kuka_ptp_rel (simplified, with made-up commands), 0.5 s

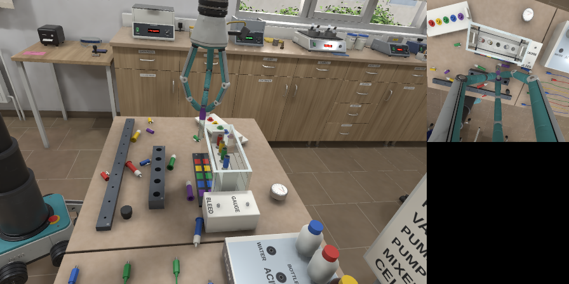R joints 76 77 -73 82 -93 92 -42, 487 -513 258, -1 1 -100, -68 -73 0, 10, tips 0 -10 199, 11 6 200, -10 6 200. Torso joints 474. Base. Camera 151 -961 526, 54 63 -55, 80 -59 10

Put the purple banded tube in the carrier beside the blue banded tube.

PTP_REL {A1 -2.05, A2 -5.23, A3 -4.12, A4 -16.70, A5 0.71, A6 -7.18, A7 -11.30}
GRIP(0.0)
